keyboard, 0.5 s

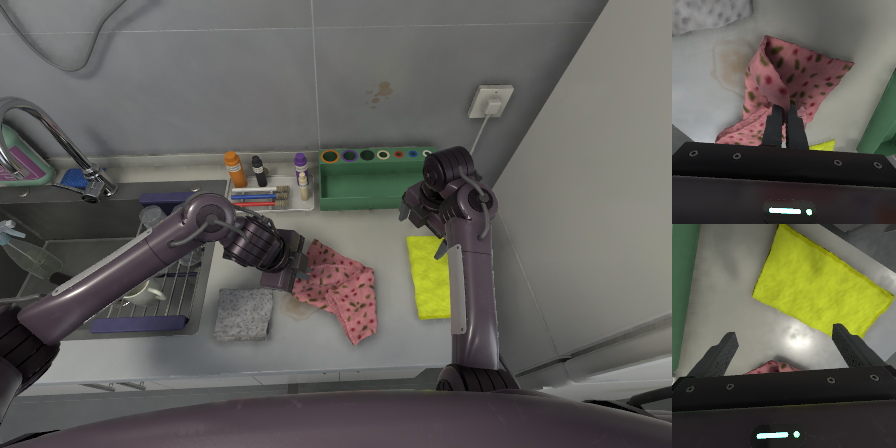R 191 609 385, 0 100 0, 55 0 -84, 110. L -69 634 302, 33 93 18, 20 -25 95, 4. Base. Camera 721, 0 83 56, 100 0 0

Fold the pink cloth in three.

L> d2 f1 s25 i6 e15 j3 z2
